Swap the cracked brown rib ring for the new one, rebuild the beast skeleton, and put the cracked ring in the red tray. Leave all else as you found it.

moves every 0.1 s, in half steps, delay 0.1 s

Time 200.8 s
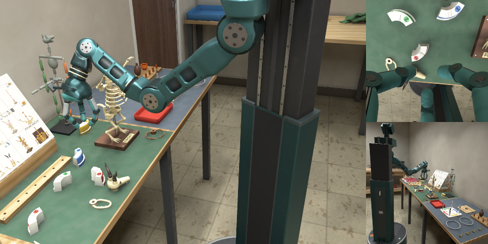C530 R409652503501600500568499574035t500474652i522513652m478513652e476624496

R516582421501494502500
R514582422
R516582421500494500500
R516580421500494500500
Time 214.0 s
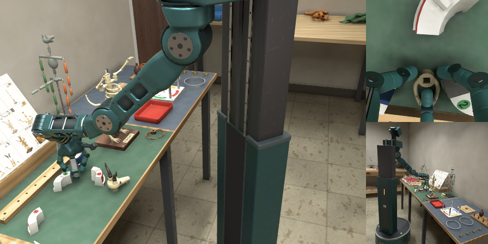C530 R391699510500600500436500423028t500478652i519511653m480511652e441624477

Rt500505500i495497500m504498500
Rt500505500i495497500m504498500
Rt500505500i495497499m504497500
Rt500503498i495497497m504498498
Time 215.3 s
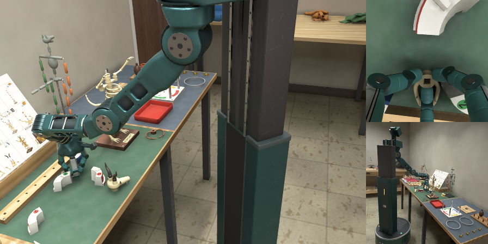C530 R391697510500600500436500423018t500483652i514508652m484509652e442625477

R506420513503516503500
R487418530503532503500
R463432547505548503500
R458454551506562507500
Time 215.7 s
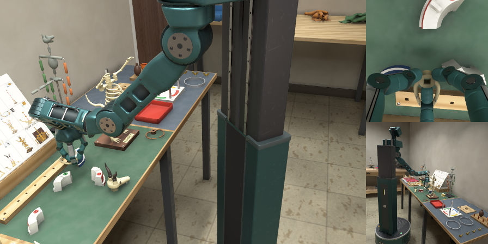C530 R390681514498600502425500434018t500483652i514508652m484509652e438619481

R467474548505568511500
R481484546504570515500
R490484546503570520500
R494486545502568522500
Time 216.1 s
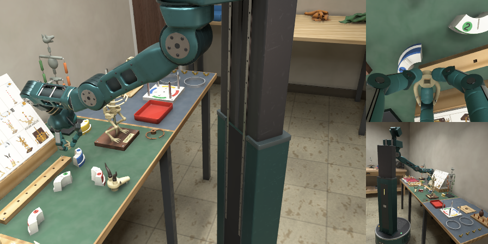C530 R383675526490599509402492484018t500483652i514508652m484509652e431605491

R494488547499568525500
R492486548497568526500
R490480546495568526500
R487470545490568525500
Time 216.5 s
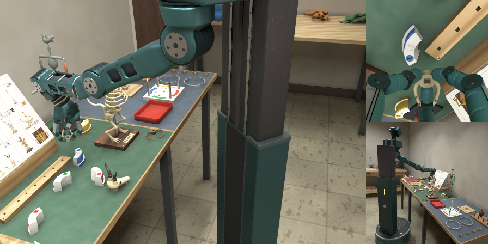C530 R381673535479597514407476526018t500483652i514508652m484509652e434602499

R491462542486568525500
R492454539483568521500
R493452537480566518500
R493444535477566516500
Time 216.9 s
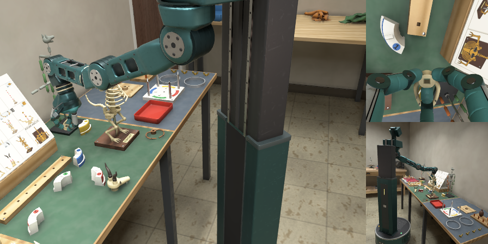C530 R379664543472594517436468570018t500483652i514508652m484509652e437598507

R496442532475566513500
R501436529472566510500
R507432527469566506500
R515428525468566503500
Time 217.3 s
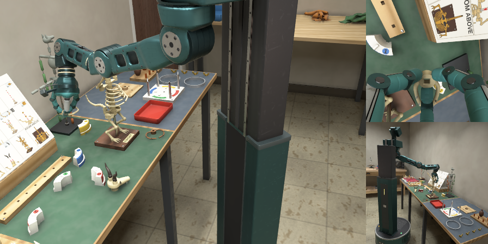C530 R379652550471595513479480596018t500483652i514508652m484509652e440592515

R519424526468564498500
R525420524467564492500
R528412528468564488500
R537408529469564486500
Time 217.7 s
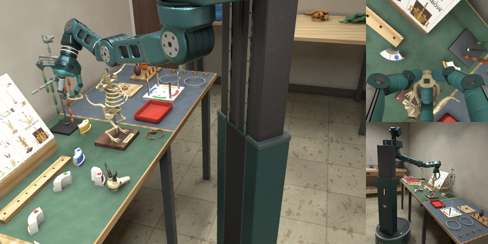C530 R384633556479598501531506595018t500483652i514508652m484509652e444584522

R544406534474564482500
R554412539480562480500
R564420545488558480500
R572436553495554481500
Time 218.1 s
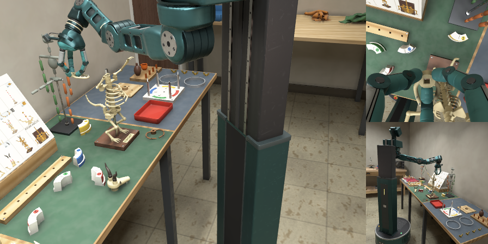C530 R393616563489599493566512574018t500483652i514508652m484509652e450577528

R577450562502548483500
R576472567507542486500
R569494564508534490500
R550504549507522494500
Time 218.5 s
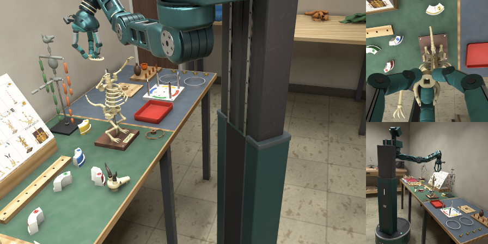C530 R411608577499600498589502546018t500483652i514508652m484509652e457575533

R532506533505512497500
R514504515504506499500
hold
hold
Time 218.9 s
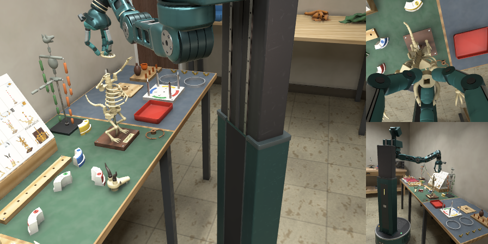C530 R415609582500600500592500540018t500483652i514508652m484509652e460576535

hold
hold
B496500504
B485500516
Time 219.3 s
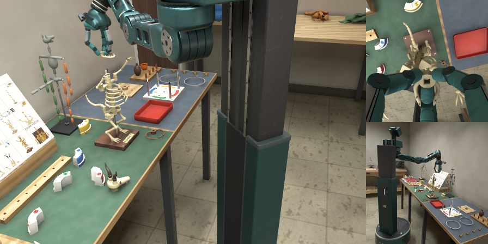C530 R415609581500600500591500541018t500483652i514508652m484509652e460576534

B469499532
R506498500 B455499543
R511496503 B446498550
B443498555
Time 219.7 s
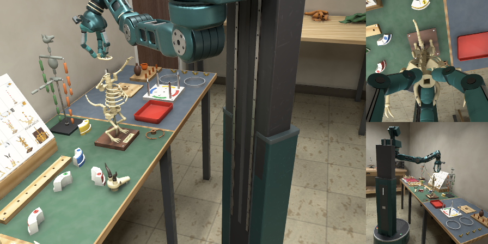C530 R416609575500600500585500552018t500483652i514508652m484509652e466576534

B446498555
R493502498 B455499546
B469500533
R493502496 B486500516
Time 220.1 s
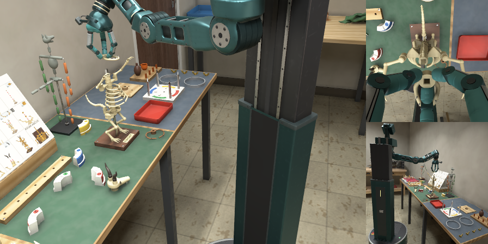C530 R420608570500600500578500563018t500483652i514508652m484509652e474576536

R498500499
hold
hold
R500500500
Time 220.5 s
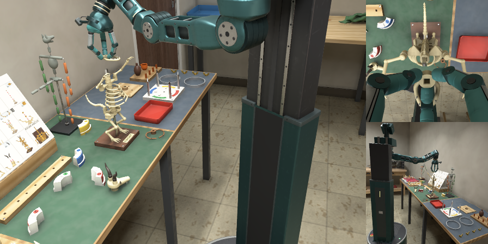C530 R419609569500600500577500564018t500483652i514508652m484509652e475576536

Ri484490491m516490491
hold
hold
hold
